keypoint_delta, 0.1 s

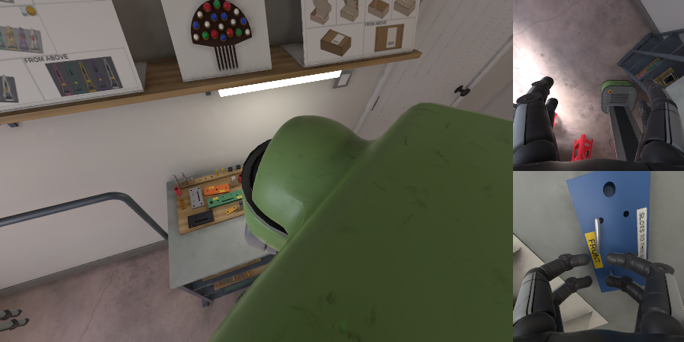R 232 790 647, 3 100 -1, 25 0 97, 19, tips 18 -18 130, 18 17 131, -18 17 130, -18 -17 130. L -630 594 -56, 0 100 0, 48 0 88, 126, tips 18 74 147, 18 -74 147, -18 -74 147, -18 74 147. Base. Head -61 51. Camera 1667, 0 78 63, 100 0 0

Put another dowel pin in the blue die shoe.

R499509501501500503498500495t500500500i500500500m500500500r500500500 L500500500500500500500500500 B500500500
